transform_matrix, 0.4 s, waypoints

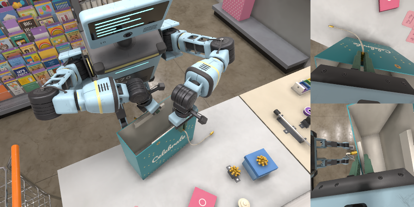R 387 20 265, -10 37 -92, 97 26 0, 13. L 523 82 260, 2 0 -100, 27 -96 0, 10. Base. Camera 918 -173 1043, -57 21 -79, 41 91 -5
right matrix: -0.236 0.967 -0.100 0.387 0.892 0.257 0.371 0.020 0.384 -0.002 -0.923 0.265; gripper: 0.013
left matrix: 0.964 0.266 0.017 0.523 0.266 -0.964 0.003 0.082 0.017 0.002 -1.000 0.260; gripper: 0.010
base: 0.000 0.000 0.000

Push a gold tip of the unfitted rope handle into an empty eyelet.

right matrix: -0.223 0.971 -0.090 0.391 0.896 0.240 0.373 0.021 0.384 0.002 -0.924 0.264; gripper: 0.000
left matrix: 0.970 0.244 0.005 0.532 0.244 -0.970 0.001 0.081 0.005 0.000 -1.000 0.259; gripper: 0.000
